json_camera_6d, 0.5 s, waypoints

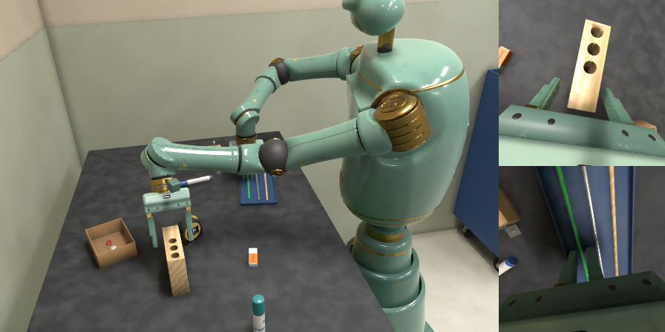R -5 29 1454, 4 87 49, 100 -6 1, 17. L -189 181 1057, 15 99 0, -97 15 -22, 76. Base. Camera 752, -3 -87 -48
{"right": {"position": [-0.005, 0.029, 1.454], "rotation": [-0.038, -0.493, 0.869, 0.998, -0.055, 0.012], "gripper": 0.017}, "left": {"position": [-0.189, 0.181, 1.057], "rotation": [0.212, -0.037, -0.977, -0.965, 0.149, -0.215], "gripper": 0.076}, "base": [0.000, 0.000, 0.000]}

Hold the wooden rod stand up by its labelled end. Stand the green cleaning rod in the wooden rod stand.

{"right": {"position": [-0.006, 0.034, 1.456], "rotation": [-0.038, -0.493, 0.869, 0.999, -0.053, 0.014], "gripper": 0.017}, "left": {"position": [-0.188, 0.187, 1.059], "rotation": [0.212, -0.037, -0.977, -0.965, 0.147, -0.215], "gripper": 0.076}, "base": [0.000, 0.000, 0.000]}
